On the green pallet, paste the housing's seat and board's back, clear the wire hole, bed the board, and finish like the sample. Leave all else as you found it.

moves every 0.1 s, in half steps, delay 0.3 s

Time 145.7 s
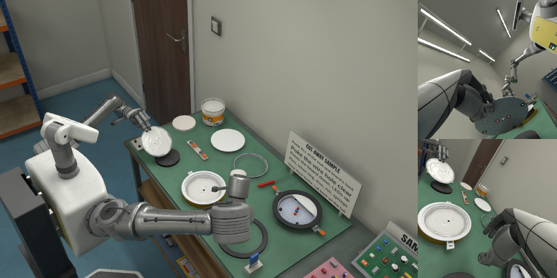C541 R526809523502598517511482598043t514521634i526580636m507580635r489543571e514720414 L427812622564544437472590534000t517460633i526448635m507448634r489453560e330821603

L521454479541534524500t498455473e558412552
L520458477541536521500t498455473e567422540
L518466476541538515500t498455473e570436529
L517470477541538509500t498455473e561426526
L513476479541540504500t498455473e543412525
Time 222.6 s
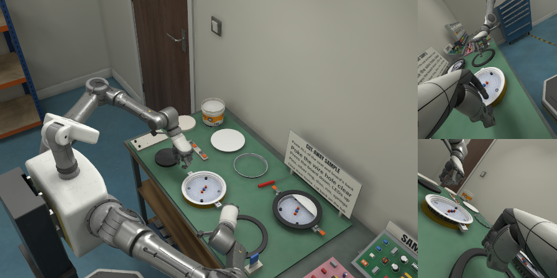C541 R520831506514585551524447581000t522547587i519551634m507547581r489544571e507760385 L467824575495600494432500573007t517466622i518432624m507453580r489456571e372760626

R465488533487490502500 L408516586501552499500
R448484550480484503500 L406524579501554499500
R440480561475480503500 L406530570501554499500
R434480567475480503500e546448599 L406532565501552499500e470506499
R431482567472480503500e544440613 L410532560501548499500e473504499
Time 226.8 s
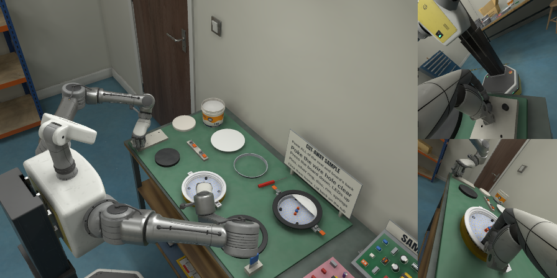C541 R492838532501597524501476597000t522547587i517558636m507547581r489544571e524754426 L413843624499600496526504597001t518462622i519436624m507453580r489456571e347768627

R501540496i502487496 L501504499t500494499m500500497r500500497
R501528499i502487496 L500500497t500494499m500500497r500500497
R501512504e503484528 L500496497t500494499m500500497r500500497
R502492510i502487495e502466533 L500490497
R501466507 L500484497t500494498m500500497r500499497
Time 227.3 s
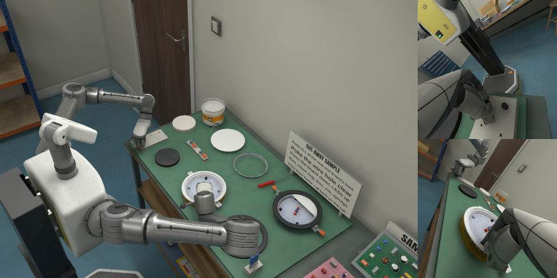C541 R493838533500597524501476597000t522547587i518555636m507547581r489544571e524754426 L413843625499600497526504597000t518461621i519437622m507453575r489456567e347768627

R506436489i501492497 L499476496
R511426472503496500500i500501500 L497472494t500497499i501503499m500500497r500499497
R525450491511484503500i500503501 L500466494t500499500i500501500m500499498r500499498
R544478524518472507500i499506503 L510460493m500499500r500499500
R558502546523464508500i499506503 L537466483m500499502r500500502
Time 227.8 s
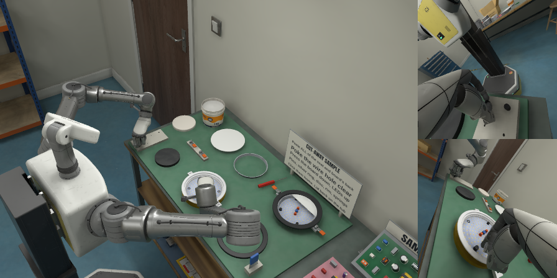C541 R494830533500598522501478598000t522546587i520544632m507547581r489544571e524745428 L414840625499600496526504596000t518460621i519437623m507453571r489455563e345767627

R564512555527460510500 L560476467t500497499i500503499m500500502e551496502
R566516559530458510500 L572484455e564502501
R564514560533460510500 L573486448e565504499
R560512562531462511500 L573490437501500501500
R554512556527464510500 L573494426503500503500
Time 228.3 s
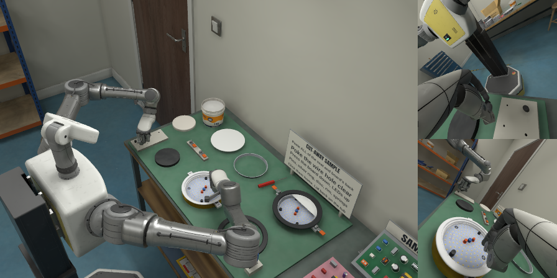C541 R506826543486592537476461589000t522547587i519551634m507547581r489544571e523758420 L423832620499600497526504597000t518461622i519436623m507452571r489455563e350764627

R541506543523472505500 L573494417504500501500
R523506528514482503500 L568496410504500501500t500497499m500500501r500500501
R509502511 L567496406504500504500t500496499i501504499e582508482
L568496407504500504500t500495499i501505498m500500499r500500499e590506476
L568498407504500504500t500495498i501506497m500499497r500499498e589506472
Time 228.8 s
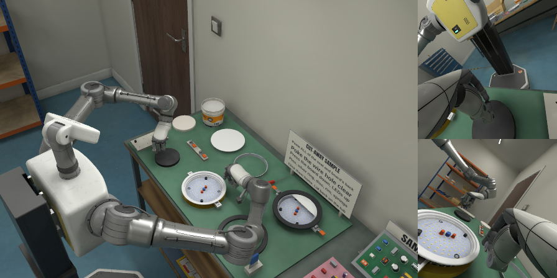C541 R520828557465580550455439565000t522547587i519552634m507547581r489544571e523781438 L442830601496600499526502597000t518461622i519437623m507452571r489455563e367766626

R497500500500500500500 L568498407504500501500t500494498i501506497r500499497e592508467
L570498409504500501500t500493497i501507497m500499498e592506461
L568498410503500503500t500493498e593508454
L566500413503500503500t500493498m500500499e589508450
L559506420504500501500t500493498e583512447
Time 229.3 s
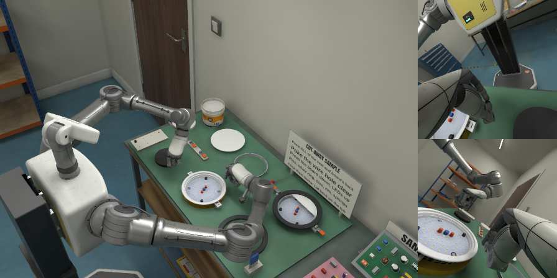C541 R520828558464579550454438564000t522547587i519552634m507547581r489544571e523783441 L461830577492600504526498596000t518460622i519437623m507451569r489454561e390767620

L543522439503500500500e559518457
L528536457
L515538473
L510532484
L503518491t500494498i501506498r500500499
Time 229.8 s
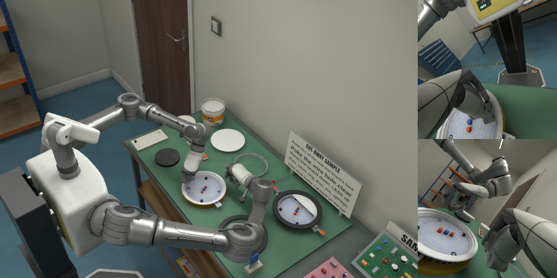C541 R520829558464579550454438564000t522547587i519552634m507547581r489544571e523783441 L476833557489599507527496596000t518460622i519437623m507451568r489454561e411769608

Lt500497499i501503499
Lt500498499m500501502r500500501
L496500501500500500500m500501503r500501503
Lt500497499i500503499
Lt500497499m500500502r500501502
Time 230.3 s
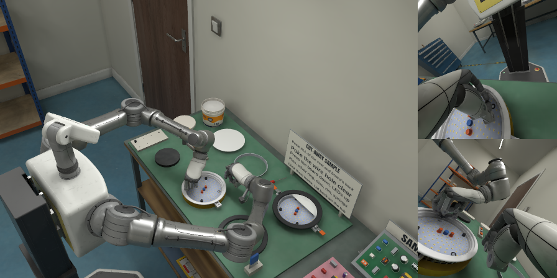C541 R520829558464579550454438564000t522547587i519552634m507547581r489544571e523783441 L479839554489599507527496596000t518460622i519437624m507451568r489454560e414773604

L497498503
R496500501
hold
hold
hold
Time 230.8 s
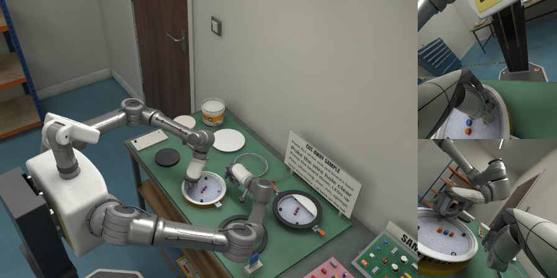C541 R520829558464579550454438564000t522547587i519552634m507547581r489544571e523783441 L478839554489599507527496596000t518461622i519437624m507452572r489455563e414773604

L496506499
L494510500
hold
L497500500
hold
hold
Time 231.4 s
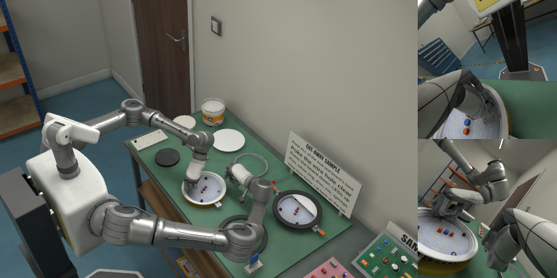C541 R520829558464579550454438564000t522547587i519552634m507547581r489544571e523783442 L478840554489599507527497596000t518461622i519437624m507452572r489455564e414774604

L497502500
L497506500
L497506500
L497504500
hold
hold
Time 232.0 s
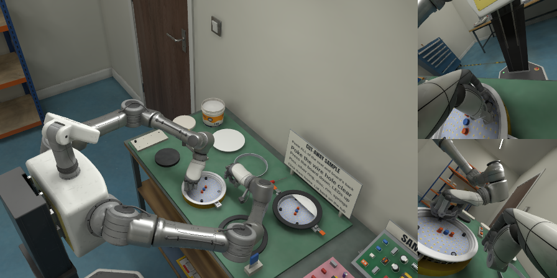C541 R520829558464579550454438564000t522547587i519552634m507547581r489544571e523783442 L478841554489599507527496596000t518461622i519437624m507452572r489455564e414775604

Lt500496499
Lt500496499
Lt500496499
Li500504498
Lm500500499
Li501504498r500499499
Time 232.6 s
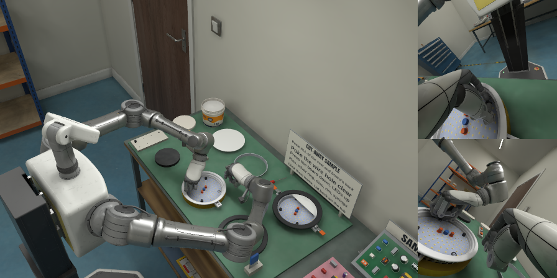C541 R520829558464579550454438564000t522547587i519552634m507547581r489544571e523783442 L478842554489599507526497596000t518461622i519437624m507452572r489455564e414775604

L499498499
hold
hold
Lt500495498m500500499
L497500500t500496499i500503499
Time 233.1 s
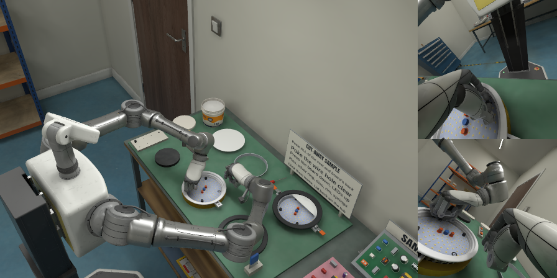C541 R520829558464579550454438564000t522547587i519552634m507547581r489544571e523783442 L478842554489599507527497596000t518461622i519437623m507452571r489454563e414775604

Lt500499500i500501500m500499500
L497500500t500501500i500499500m500500501
hold
Lt500501500i500499500
Lt500501500i500498500
Lt500503500i500496500
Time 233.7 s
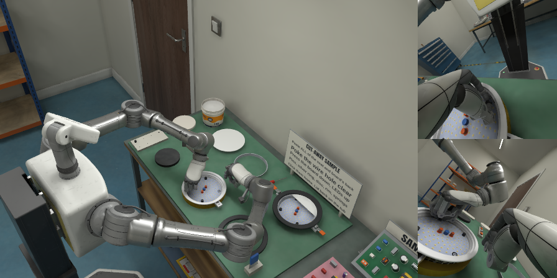C541 R520829558464579550454438564000t522547587i519552634m507547581r489544571e523783442 L478842554489599507526497596001t518462623i519437624m507452570r489454563e414775604

Li500496500
Li500496500
R497496500 Lt500501500i499496501
hold
L496492499
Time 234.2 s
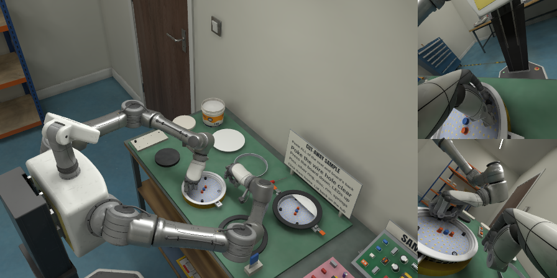C541 R520829558464579550454438564000t522547587i519552634m507547581r489544571e523783442 L478842554489599506526497596005t517464622i519435623m507452571r489454563e414775604

L496482499
L497468500
L496458504t500501500i500501500m500501504r500501504e501474504
L489446517i500502500m500500506r500501505e489464514
L476440536499496499500m500500506r500502506
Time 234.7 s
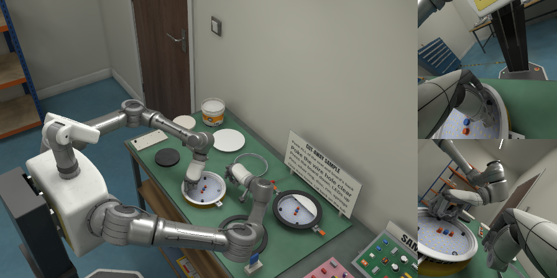C541 R520829558464579550454438564000t522547587i519552634m507547581r489544571e523783442 L478840554489599506527497596007t517465622i518431624m507452571r489454563e414775604

L457450570499494496500m500500505r500501505
L439468597499492496500m500500502r500501503
L428478611497490497500m499500502e409486553
R494498500 L426480612497490497500e406482548
R486498497496506499500 L423484610497490497500m500500501e404486541
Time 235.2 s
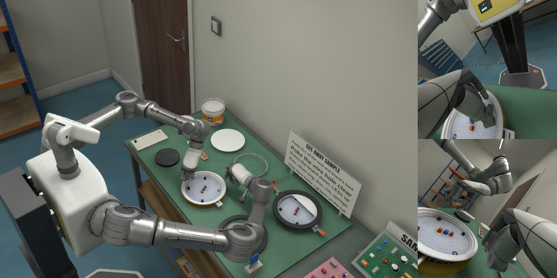C541 R520829558464579550454438564000t522547587i519552634m507547581r489544571e523783442 L474828562491599506524496597007t517466622i518432624m507453578r489456570e407767611

R473496493491512497500 L420492607499490496500e403494533
R452492486486522494500 L415500601499490496500e400494528
R432490484480530492500 L409506598500490497500e404492521
R422490480477534492500 L406514593499492499500e411498514
R419486480476534493500e503464486 L405520589497492497500e412500509
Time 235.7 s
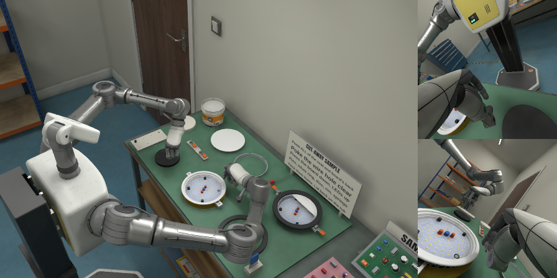C541 R518829558467581549456441568000t522547587i519552634m507547581r489544571e523781439 L455823591495600503515498599007t517466622i518432624m507453580r489457571e379763624

R418490481476536493500e511404511 L400528584499492499500r500500501e414502505
R421492484476538493500e510362547 L402530583500494497500e419502499
R423496478470538490500e503354568 L405528577500494497500e431500494
R423494484476534490500e492386591 L416524566499494499500e446500498
R438510501480528492500 L440516547500496500500
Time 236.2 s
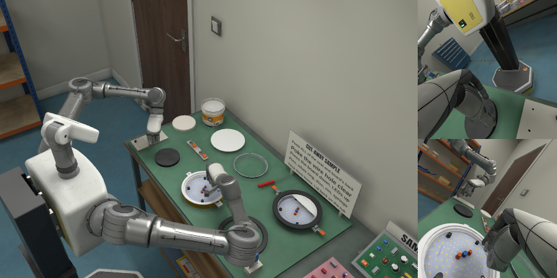C541 R498826554485591539476458588000t522547587i519552634m507547581r489544571e525766431 L430828616498600501507500600007t517466622i518432624m507453580r489457571e353761627

R455526520486520494500 L464510529
R475532529491508497500 L486504511501498501500
R486526526496502499500
R494514514 L500496497
hold
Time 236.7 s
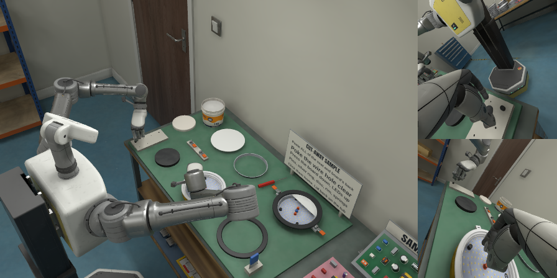C541 R481829552500597523501477597000t522547587i519552634m507547581r489544571e524743452 L411834631500600499503501600007t517466622i518432624m507453580r489457572e339761626

hold
hold
hold
hold
R501500496 L501498496
